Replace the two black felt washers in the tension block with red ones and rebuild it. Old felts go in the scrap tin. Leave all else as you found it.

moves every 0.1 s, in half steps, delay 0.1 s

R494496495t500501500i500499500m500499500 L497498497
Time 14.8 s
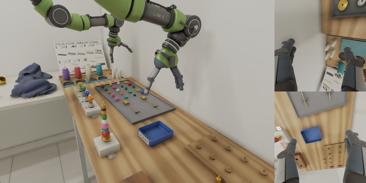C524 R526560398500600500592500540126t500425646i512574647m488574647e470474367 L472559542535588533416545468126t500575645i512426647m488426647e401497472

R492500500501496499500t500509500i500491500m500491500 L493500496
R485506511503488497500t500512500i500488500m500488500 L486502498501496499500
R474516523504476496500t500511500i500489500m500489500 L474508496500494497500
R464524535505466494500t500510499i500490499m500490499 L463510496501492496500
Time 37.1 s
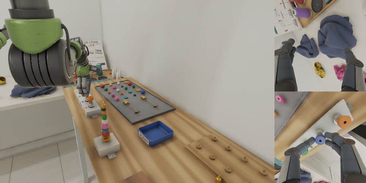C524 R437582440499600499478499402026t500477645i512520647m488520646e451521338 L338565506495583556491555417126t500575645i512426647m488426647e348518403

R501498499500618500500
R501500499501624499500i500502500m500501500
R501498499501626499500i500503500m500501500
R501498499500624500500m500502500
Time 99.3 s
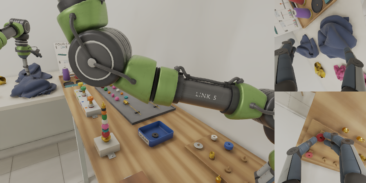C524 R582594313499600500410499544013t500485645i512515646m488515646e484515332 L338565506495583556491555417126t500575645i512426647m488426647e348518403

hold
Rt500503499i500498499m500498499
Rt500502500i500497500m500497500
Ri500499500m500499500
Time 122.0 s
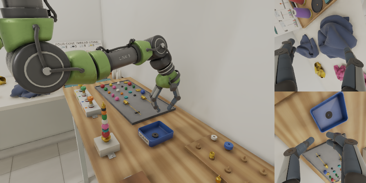C524 R532579393492600499402492484031t500475646i512524646m488524646e453521337 L338565506495583556491555417126t500575645i512426647m488426647e348518403

R624504434499516499500
R623504435499516499500
R623506435499516501500
R616512440499516501500
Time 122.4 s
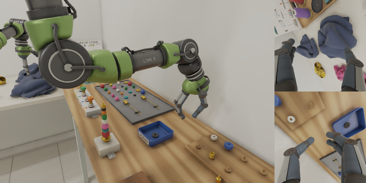C524 R554580382492600500401492494031t500475646i512524646m488524646e466519343 L338565506495583556491555417126t500575645i512426647m488426647e348518403

R602522446500514500500
R570530461
R538532478
R514522491499502499500
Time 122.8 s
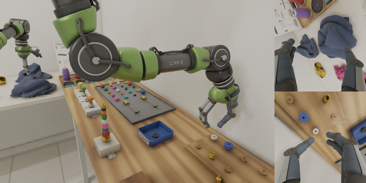C524 R570584373490600501400490502031t500475646i512524646m488524646e477517345 L338565506495583556491555417126t500575645i512426647m488426647e348518403

hold
hold
hold
hold
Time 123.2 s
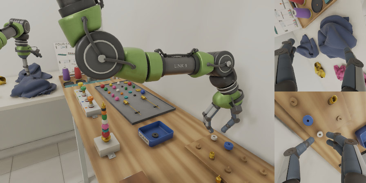C524 R571586373491600500400491502031t500475646i512524646m488524646e478516345 L338565506495583556491555417126t500575645i512426647m488426647e348518403

hold
hold
R496498499
hold
hold
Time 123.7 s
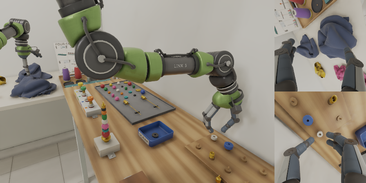C524 R571586373491600500400491502031t500475646i512524646m488524646e478516345 L338565506495583556491555417126t500575645i512426647m488426647e348518403

hold
R499508499t500503500i500497500m500497500
R500520500t500506498i500497499m500497499
R500534500t500503500i500497500m500497500
R500540500t500506498i500496499m500496499
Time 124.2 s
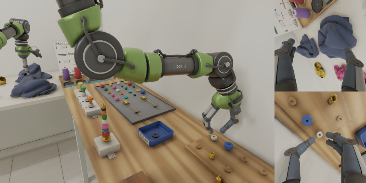C524 R571588373491600500400491502026t500479645i512521646m488522646e478516345 L338565506495583556491555417126t500575645i512426647m488426647e348518403

R499536499t500499501i500499501m500499501
R499526499
hold
R499504499
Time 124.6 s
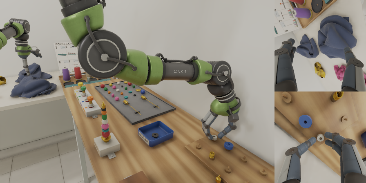C524 R571594373491600500400491502024t500479645i512520647m488520647e480516346 L338565506495583556491555417126t500575645i512426647m488426647e348518403

hold
hold
Rt500506500i500494500m500494500
hold
Rt500506500i500494500m500494500
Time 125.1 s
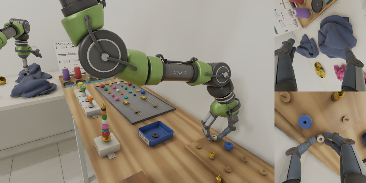C524 R571595373491600500400491502017t500483646i512517647m488517647e480516346 L338565506495583556491555417126t500575645i512426647m488426647e348518403

Rt500502499i500498499m500498499
Rt500505498i500496498m500496498
Rt500508496i500493497m500494497
Rt500510496i500492497m500493497
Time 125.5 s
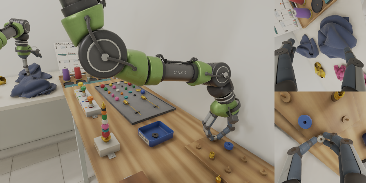C524 R571595373491600500400491502012t500485645i512515646m488513646e480516346 L338565506495583556491555417126t500575645i512426647m488426647e348518403

Rt500509497m500494498
R499494499t500508497
R499486499
R499474499
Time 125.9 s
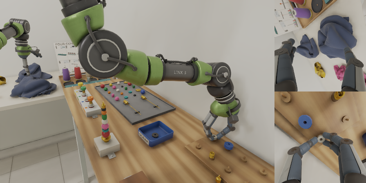C524 R571594373491600500400491502011t500486644i512514646m488513646e479516346 L338565506495583556491555417126t500575645i512426647m488426647e348518403

R499458499
R489448503
R470446513500496500500
R441454527500492500500
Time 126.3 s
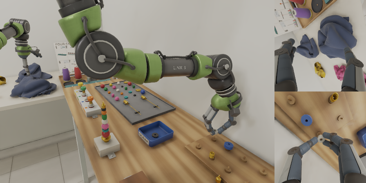C524 R570586374491600500400491502011t500486644i512514646m488513646e476517345 L338565506495583556491555417126t500575645i512426647m488426647e348518403

R410468543501488501500
R390480554501486501500
R379488560501484501500
R376490560500484500500
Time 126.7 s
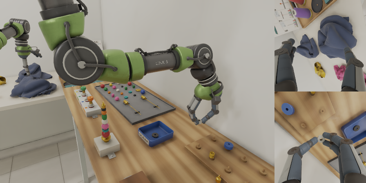C524 R552582383491600499401491494011t500486644i512514646m488513646e463520342 L338565506495583556491555417126t500575645i512426647m488426647e348518403

R376490560500484500500
R376490560501484501500
R377490562501484501500
R377490562501484501500
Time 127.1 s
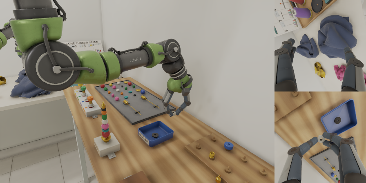C524 R531580393492600498402491484011t500486644i512514646m488513646e452521336 L338565506495583556491555417126t500575645i512426647m488426647e348518403

R377490562501484501500
R376490560501484501500
R376490560500484503500
R376492560500484503500
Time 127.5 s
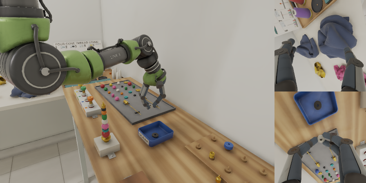C524 R509579404492600497404492475011t500486644i512514646m488513646e447520330 L338565506495583556491555417126t500575645i512426647m488426647e348518403

R377492562501482501500
R377490562501482501500
R376490560501484501500
R376490560500484503500
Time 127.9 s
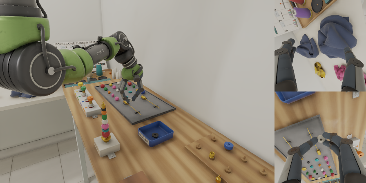C524 R488577415492600497407492465011t500486644i512514646m488513646e449520328 L338565506495583556491555417126t500575645i512426647m488426647e348518403

R377492562500484503500
R376492563500484503500
R376490563501484501500
R376490563501484501500
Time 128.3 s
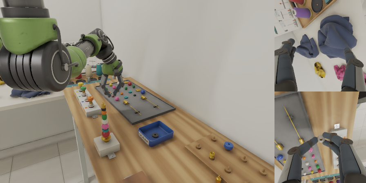C524 R466576426493600496411492456011t500486644i512514646m488513646e451521334 L338565506495583556491555417126t500575645i512426647m488426647e348518403

R377492562500484503500
R381498560500484503500
R390506554500486503500
R413516543501488501500
